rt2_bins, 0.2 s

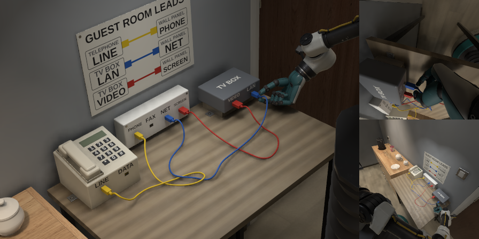R 375 -501 55, 88 47 -3, -5 3 -100, 4, tips 14 34 123, 16 60 125, 6 45 62, -10 43 56, -22 41 51. Base. Camera 199 1050 1070, 23 -78 -57, -97 -24 -7

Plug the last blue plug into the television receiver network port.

0 128 128 128 128 128 128 241 128 127 129 128 128 128 128 127 135 128 125 133 128 127 133 128 128 128
